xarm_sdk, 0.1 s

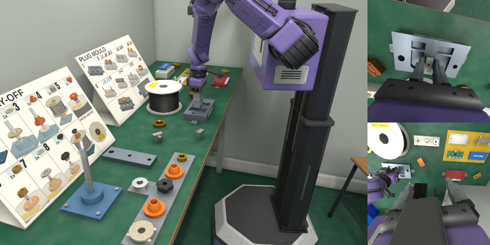R 360 -224 292, 0 0 -100, 0 -100 0, 85. L 352 -17 43, 0 0 -100, 24 97 0, 24. Base. Camera 340 1093 553, 6 -88 -48, -100 -6 -1
right.set_servo_cartesian([360.1, -224.4, 292.2, -179.9, -0.1, 0.1])
right.set_gripper_position(771)
left.set_servo_cartesian([352.1, -17.2, 43.0, 179.9, 0.0, 165.9])
left.set_gripper_position(219)
base.move(0.0, 0.0, 0.0)

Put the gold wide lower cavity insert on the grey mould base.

right.set_servo_cartesian([365.0, -237.2, 284.1, -179.9, -0.1, 1.1])
right.set_gripper_position(651)
left.set_servo_cartesian([352.0, -15.3, 54.8, 180.0, -0.1, 165.9])
base.move(0.1, 0.0, 0.0)
